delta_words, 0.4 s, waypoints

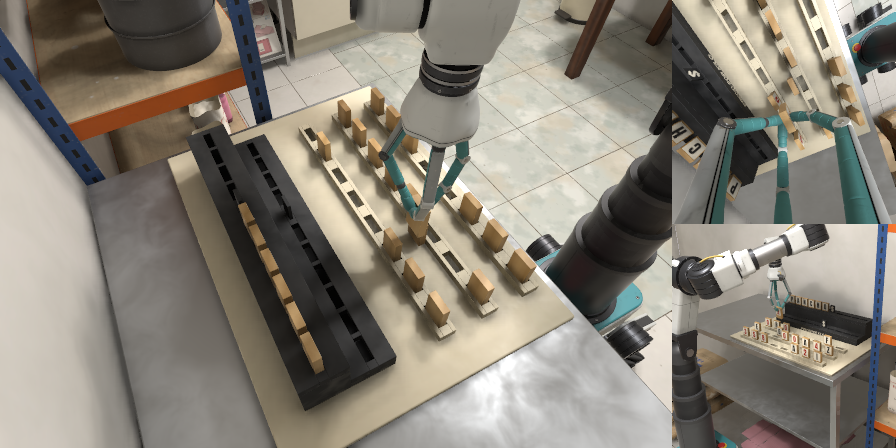R 89 488 373, -6 100 -4, 84 3 -55, 6, tips 0 -7 198, 14 8 200, -5 0 198. Base. Camera 1457, -4 81 58, 100 5 0

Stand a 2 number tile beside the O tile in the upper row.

R left 150 up 74 away 42 ccw 1 close 6t500510496i481488492m516497494 B500500500
